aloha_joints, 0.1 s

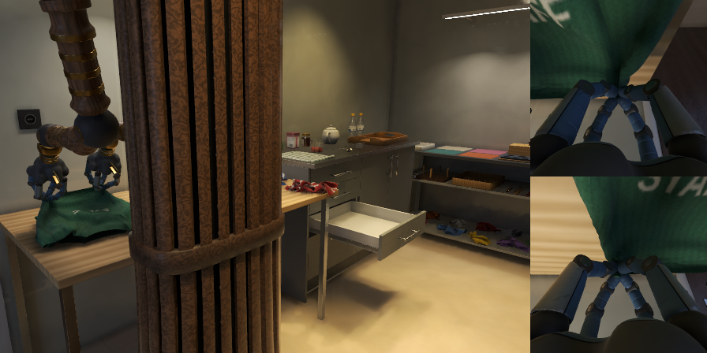R joints -16 13 -1 77 -9 -61 -26, 756 -76 930, 50 1 -86, 60 72 36, 8, tips 0 -14 174, 13 -2 173, 0 13 174, -9 4 172. L joints -57 18 60 79 -15 -58 -46, 752 129 928, 50 0 -86, -62 70 -35, 7, tips 0 13 174, 14 0 174, 0 -13 173, -7 2 171. Torso joints 669. Base. Camera -809 517 1319, 69 -69 -22, -71 -70 0
[-1.000, 0.310, 1.053, 1.383, -0.260, -1.011, -0.806, 0.04, 0.000, 0.013, 0.174, 0.014, 0.000, 0.174, 0.000, -0.013, 0.173, -0.007, 0.002, 0.171, -0.276, 0.229, -0.026, 1.337, -0.156, -1.057, -0.459, 0.04, 0.000, -0.014, 0.174, 0.013, -0.002, 0.173, 0.000, 0.013, 0.174, -0.009, 0.004, 0.172, 0.669, 0.000, 0.000, 0.000]

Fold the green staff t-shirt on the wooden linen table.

[-1.000, 0.309, 1.053, 1.384, -0.262, -1.010, -0.805, 0.00, 0.000, -0.006, 0.160, -0.017, 0.000, 0.149, 0.000, 0.019, 0.148, 0.018, 0.000, 0.150, -0.276, 0.229, -0.026, 1.334, -0.157, -1.057, -0.458, 0.00, 0.000, 0.006, 0.160, -0.018, 0.000, 0.149, 0.000, -0.019, 0.148, 0.020, 0.000, 0.148, 0.669, 0.000, 0.000, 0.000]
